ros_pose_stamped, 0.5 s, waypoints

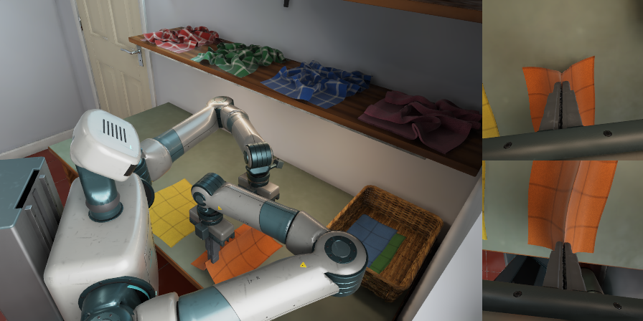R 288 68 860, 2 1 -100, 58 -82 1, 2. L 454 179 860, 5 -7 -100, 57 -82 9, 2. Base. Camera 208 -545 1647, 20 79 -58, 98 -21 4
right_pose: {position: {x: 0.2882, y: 0.0681, z: 0.8598}, orientation: {x: 0.953, y: 0.302, z: 0.013, w: 0.001}}
right_gripper: {position: 0.0019}
left_pose: {position: {x: 0.4540, y: 0.1791, z: 0.8600}, orientation: {x: 0.953, y: 0.301, z: 0.013, w: 0.041}}
left_gripper: {position: 0.0019}
base: {forward: 0.0000, left: 0.0000, turn_left: 0.000}

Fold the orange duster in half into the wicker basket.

right_pose: {position: {x: 0.3054, y: 0.0758, z: 0.9044}, orientation: {x: 0.951, y: 0.302, z: 0.067, w: 0.003}}
right_gripper: {position: 0.0000}
left_pose: {position: {x: 0.4688, y: 0.1907, z: 0.9031}, orientation: {x: 0.934, y: 0.296, z: 0.060, w: 0.189}}
left_gripper: {position: 0.0000}
